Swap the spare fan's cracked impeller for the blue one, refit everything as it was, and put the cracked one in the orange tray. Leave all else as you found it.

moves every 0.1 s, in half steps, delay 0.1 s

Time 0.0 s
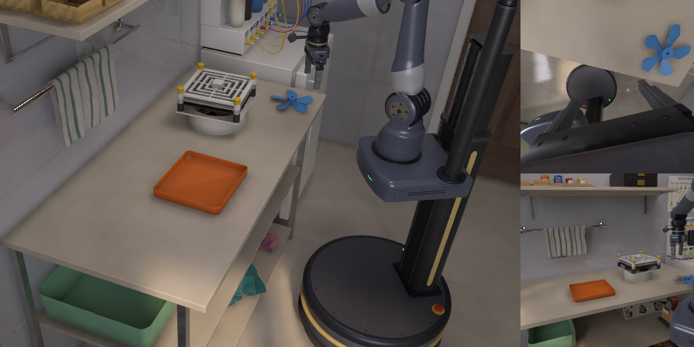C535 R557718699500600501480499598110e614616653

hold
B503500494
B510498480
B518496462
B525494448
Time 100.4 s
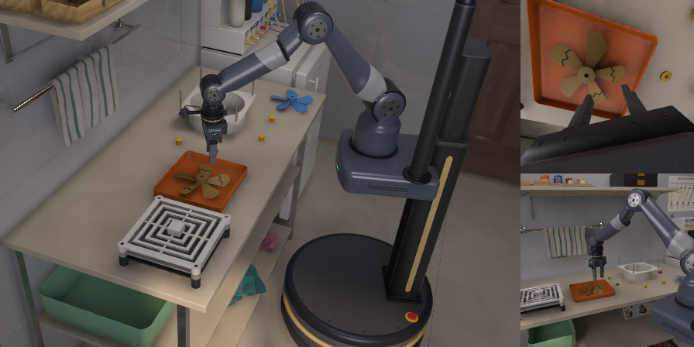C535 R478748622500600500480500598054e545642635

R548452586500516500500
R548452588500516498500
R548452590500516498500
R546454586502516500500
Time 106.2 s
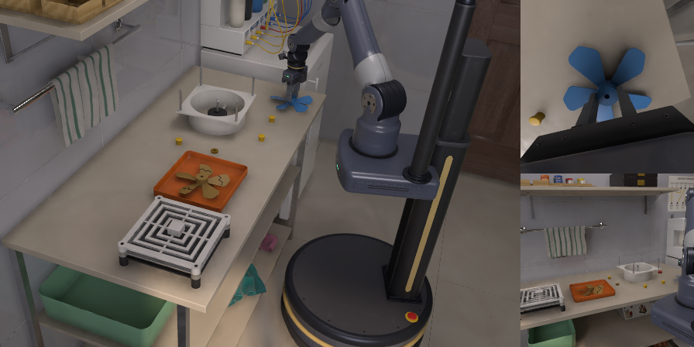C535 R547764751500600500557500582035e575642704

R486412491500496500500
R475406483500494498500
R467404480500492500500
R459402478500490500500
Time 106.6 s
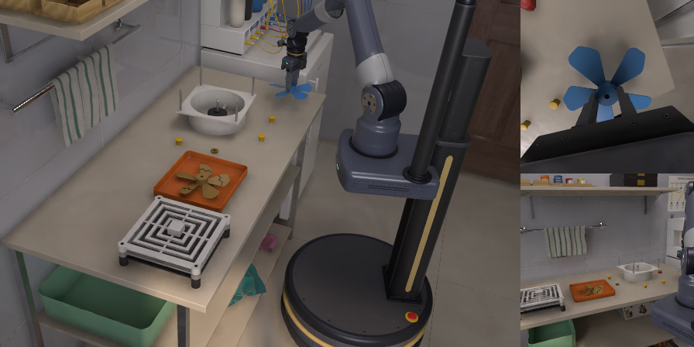C535 R543745748500600500555499584035e579632692

R457408476498490500500
R453410472498490500500
R442428465500490500500
R428448457500488500500
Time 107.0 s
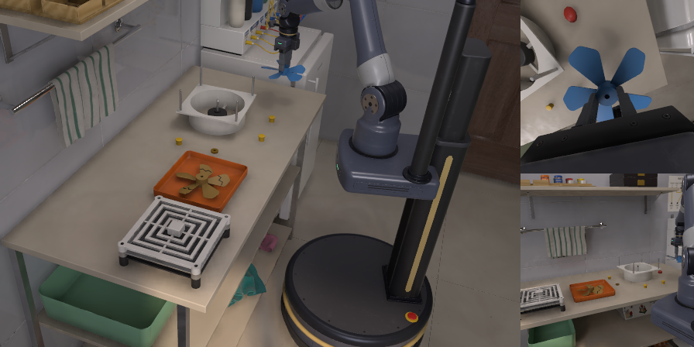C535 R533725743500600500548500588035e579627684

R417472450500488500500
R411488446500490500500
R411498446500490500500
R409498446498490502500
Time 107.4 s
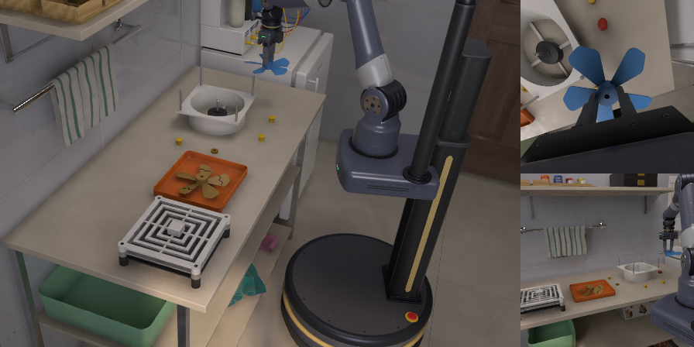C535 R518720733501600500542499591035e573628681

R409500446498490502500
R409500446500490502500
R409500446500490500500
R413502448500490500500
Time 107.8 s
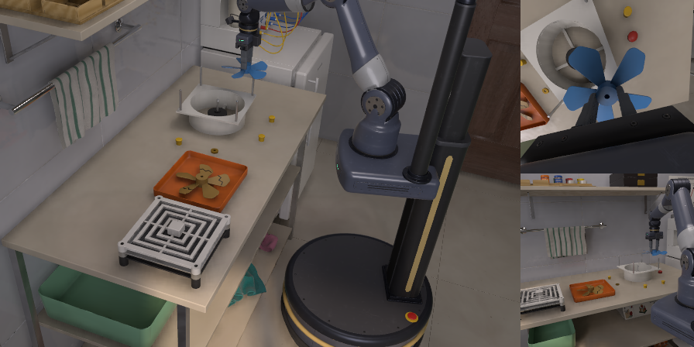C535 R497720722500600500535500594035e563633678

R420520452500490502500
R430542455500490502500
R450556468
R473556483500496500500
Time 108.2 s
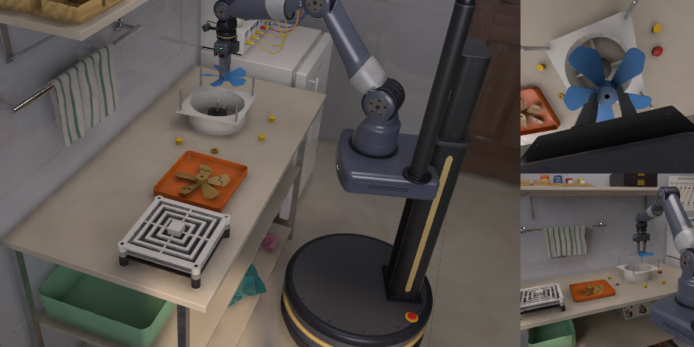C535 R480724711500600500528500596035e551641676

R492548494
R500538498
R502524500
R504518500
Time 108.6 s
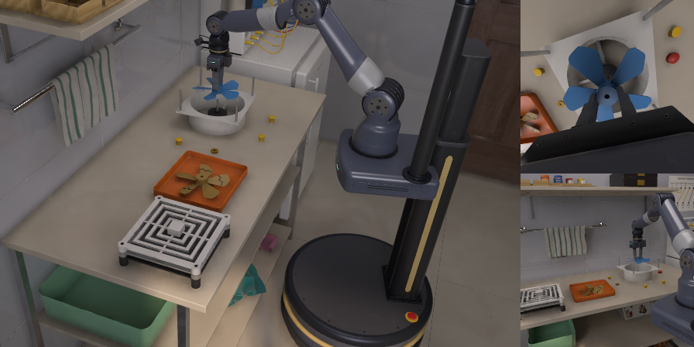C535 R476736709501600500526500597035e546646677

hold
hold
hold
hold
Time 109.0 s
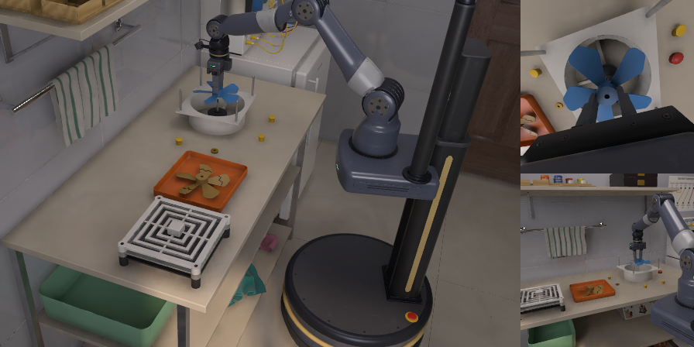C535 R476738709501600500526500597035e546646677

hold
R502498502
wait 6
R504508498
R504520498
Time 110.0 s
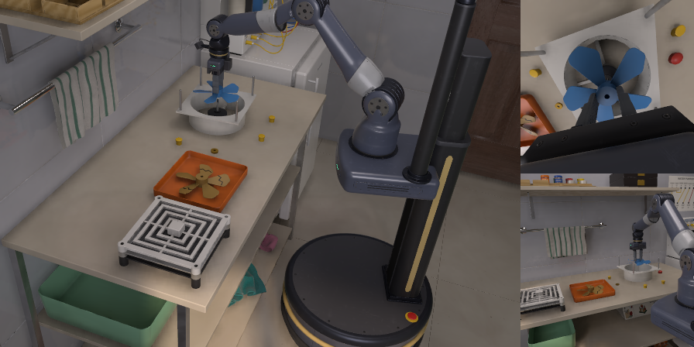C535 R476738709501600500526500597035e546646677

R504524498
R502522500
R502520500
R502520500
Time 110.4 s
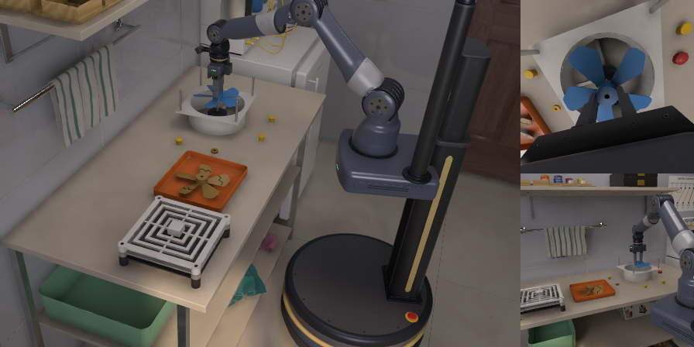C535 R476742709501600500526500597035e545648677

R502512500
hold
hold
R504518500
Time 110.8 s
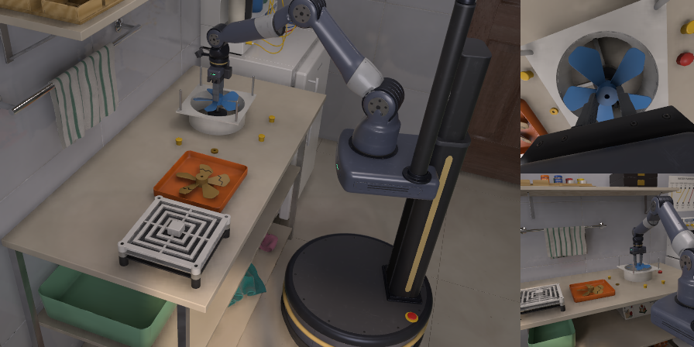C535 R476745709501600500526500597035e544649678

R504538500
R502542500
R502528500
R502512500
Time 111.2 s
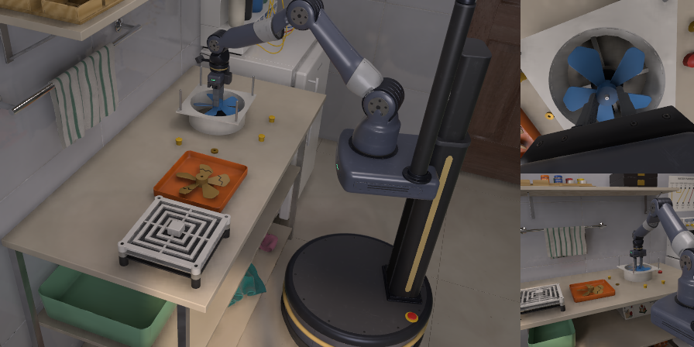C535 R476752709501600500526500597035e542651679

hold
hold
R502500498500500500520
hold
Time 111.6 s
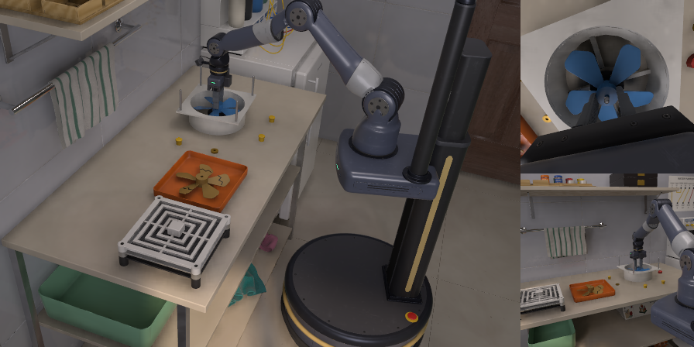C535 R476753709500600500526500597034e542652679

hold
hold
hold
hold
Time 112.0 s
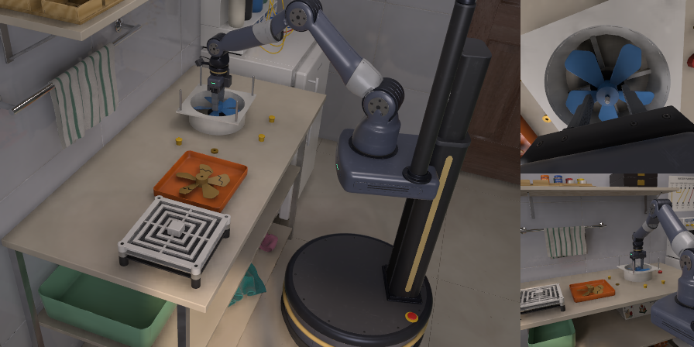C535 R476754709501600500526500597054e541652679

R502466498
R502434490500500500486
R502424462
R503438430
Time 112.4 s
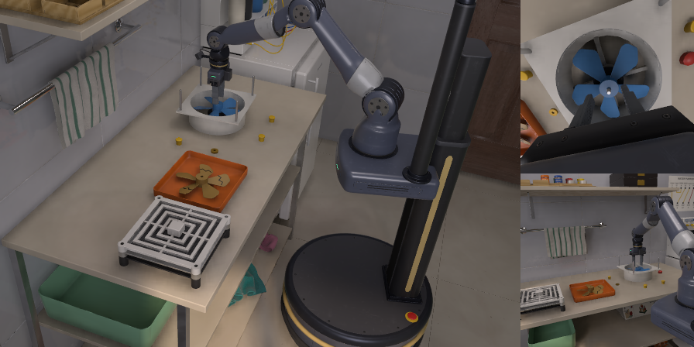C535 R476743706500600500526500597042e545647676

R503460406
R505484396
R505498392
R503500392
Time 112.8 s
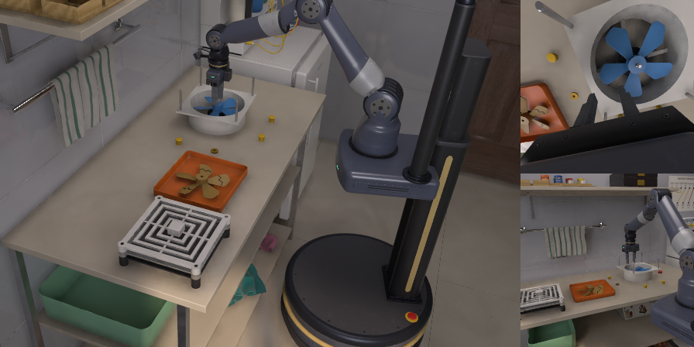C535 R477739687501600501526499597040e547641667

R505506394
R505518398
R504544412
R503568430
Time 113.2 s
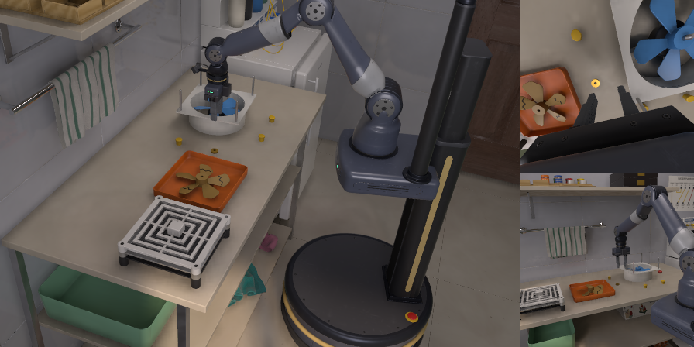C535 R477743663500600501526499597040e547639655

R504576460
R503568480
R504552494
R502536498
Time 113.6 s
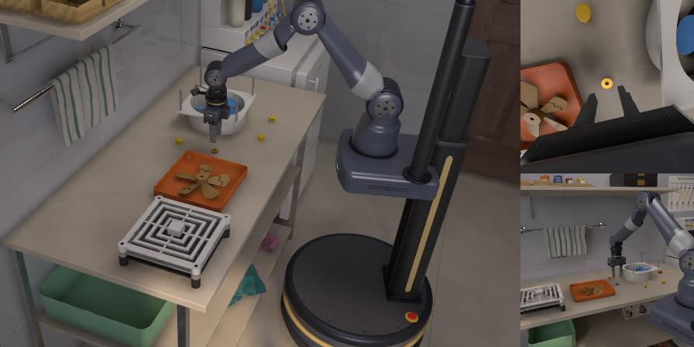C535 R477758657501600500526500597040e541645652

R500522502
R502516502
R502508502
R502504500
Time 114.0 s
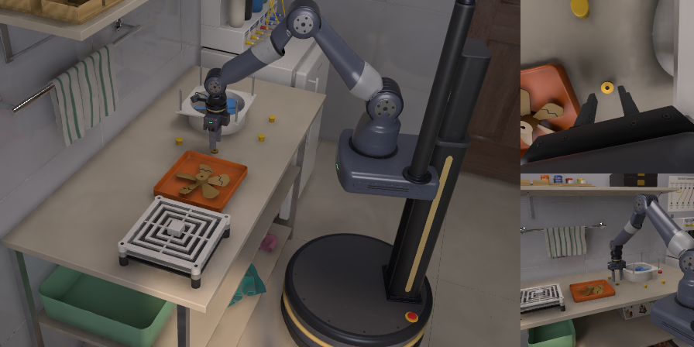C535 R477762657500600500526500597040e539647653

hold
hold
hold
R500516500
R500532498
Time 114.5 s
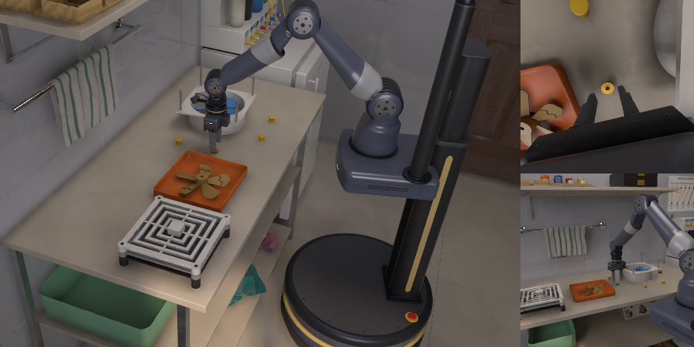C535 R477763657500600500525500597040e538648653

R500534498
R500524500
hold
R502504502
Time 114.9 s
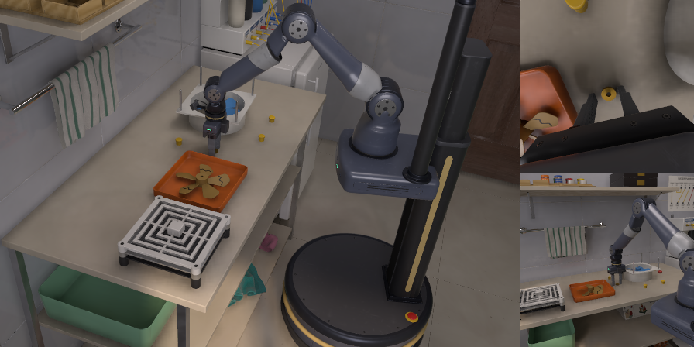C535 R477769656500600500525500597040e536651652

hold
hold
R502504502500500500460
hold
hold
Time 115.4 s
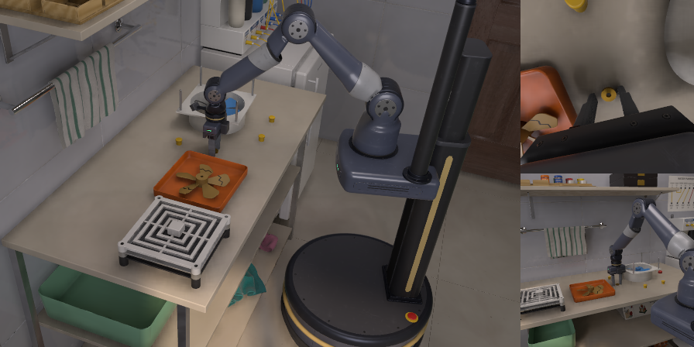C535 R477769656500600501525499597036e536651652

hold
hold
hold
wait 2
R502474500
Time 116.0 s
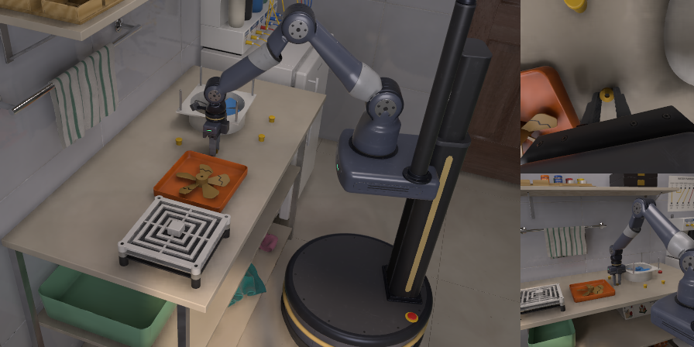C535 R477769656500600501525499597024e536651652

R502442500
R500414504
R502406510
R501404526498500500500
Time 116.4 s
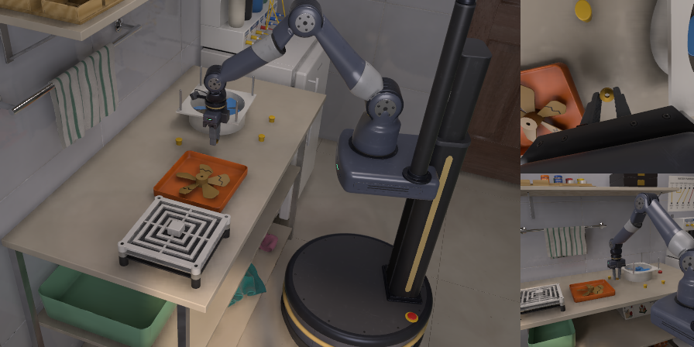C535 R477754657500600501526499597024e543643652

R500414544
R499434568
R498452586
R499472596
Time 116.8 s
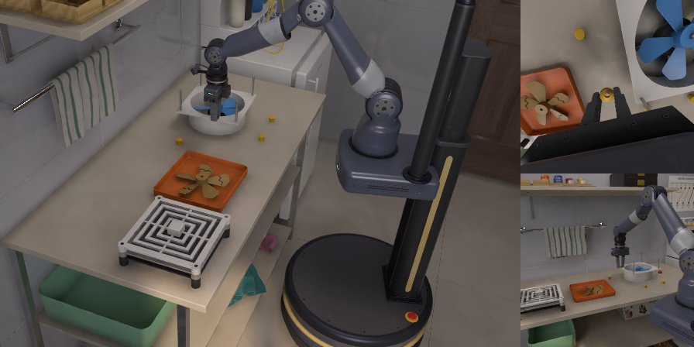C535 R476739670500600500526500597024e548638658

R499484600
R501490600
R499490600
R499490600
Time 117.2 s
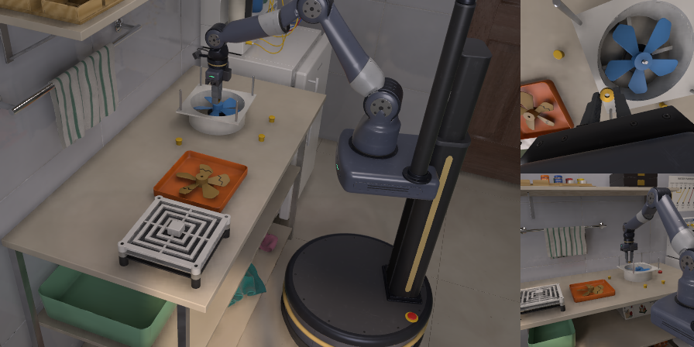C535 R476736689500600499526500597024e548640666

R501494594
R502506576
R501522552
R501530524
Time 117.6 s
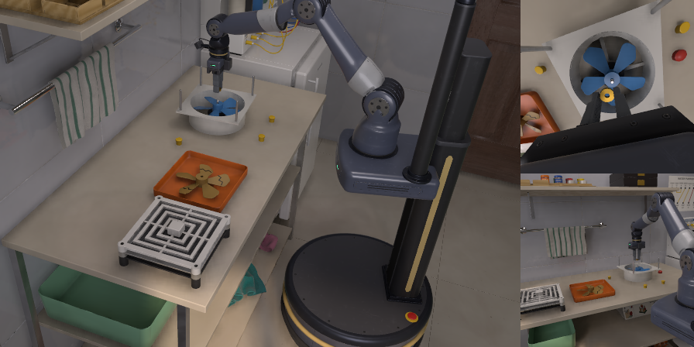C535 R476738708501600499526500597024e546646677

R502532508
R502524500
R502518498
R502508498
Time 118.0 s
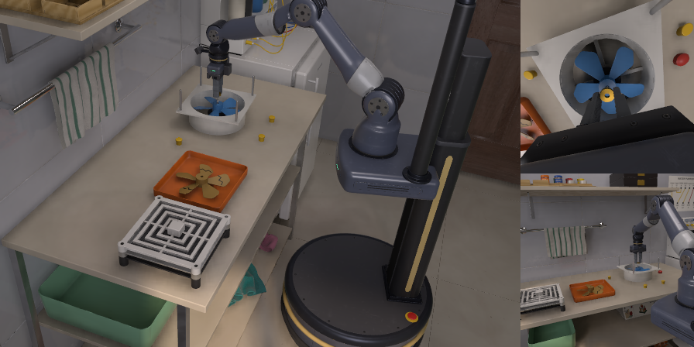C535 R476743710501600500526500597024e544648678

hold
hold
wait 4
R504508500
R504520500
